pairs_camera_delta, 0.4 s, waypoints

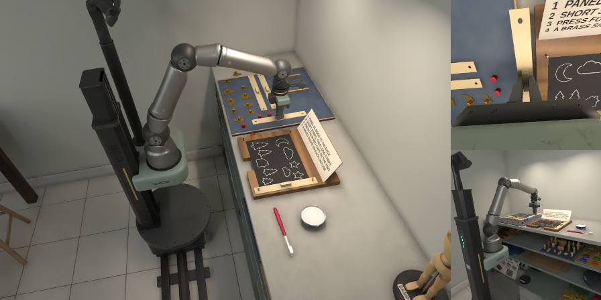R 229 -149 1427, 8 70 71, 16 69 -70, 11. Base. Camera 1010, -8 -70 -71

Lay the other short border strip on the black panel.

position x=-49 y=+51 z=-27 rotation rx=-0.1 ry=-0.2 rz=+0.2 grip=-11 | base forward=+0 left=+0 turn_left=+0.0
